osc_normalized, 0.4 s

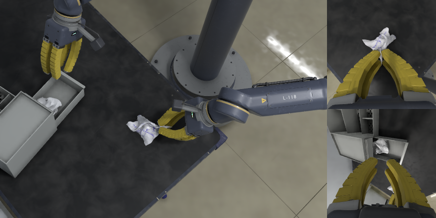R 784 -63 146, 42 14 -90, -90 -11 -43, 21. L 655 217 29, 41 -50 -77, -67 -73 12, 0. Camera 1103 449 1115, -40 -22 -89, -68 73 12

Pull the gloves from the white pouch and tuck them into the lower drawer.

[0.000, 0.000, 0.000, 0.000, 0.000, 0.000, 0.64, 0.000, 0.000, 0.000, 0.000, 0.000, 0.000, 1.00]
